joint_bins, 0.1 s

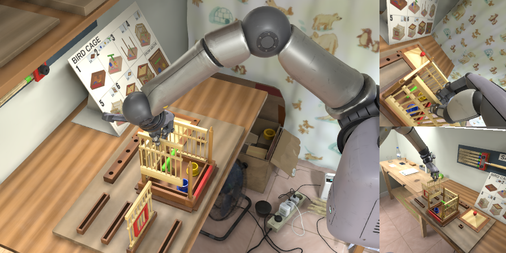R joints 133 -3 11 85 137 71 -46, 517 -180 258, -1 0 -100, -19 -98 0, 3, tips 13 30 104, 20 46 106, 6 46 105, -8 28 55. Torso joints 824. Base. Camera 278 583 1019, 15 -73 -67, -98 -21 0

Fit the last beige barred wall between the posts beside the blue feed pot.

123 127 127 127 127 125 130 0 128 128 128 128 128 128 128 128 128 128 128 128 128 128 128 128
